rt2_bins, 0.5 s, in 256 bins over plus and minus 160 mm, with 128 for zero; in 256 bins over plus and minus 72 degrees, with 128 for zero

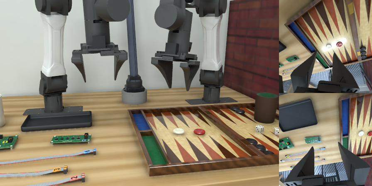R 297 -143 162, -2 3 -100, 1 100 3, 75. L 299 77 129, 9 -11 -99, 65 76 -3, 50. Camera 978 -170 298, -95 19 -26, 19 98 0

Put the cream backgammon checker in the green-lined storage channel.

0 128 128 128 128 128 128 0 165 120 77 126 121 50 85
